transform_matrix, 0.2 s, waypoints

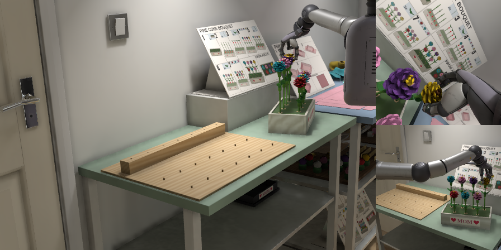R 344 -721 1018, -3 -13 -99, 88 -47 3, 45, tips 13 8 104, 20 66 105, 5 65 105, -8 35 52. Base. Camera 123 1290 1311, 30 -91 -27, -95 -30 -5
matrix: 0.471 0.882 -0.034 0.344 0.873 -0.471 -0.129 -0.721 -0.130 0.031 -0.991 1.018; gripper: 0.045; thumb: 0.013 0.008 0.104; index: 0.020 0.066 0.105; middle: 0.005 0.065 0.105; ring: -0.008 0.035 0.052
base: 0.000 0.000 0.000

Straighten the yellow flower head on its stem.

matrix: 0.470 0.882 -0.036 0.344 0.873 -0.471 -0.128 -0.720 -0.130 0.029 -0.991 1.018; gripper: 0.029; thumb: 0.013 0.012 0.104; index: 0.019 0.063 0.105; middle: 0.005 0.063 0.105
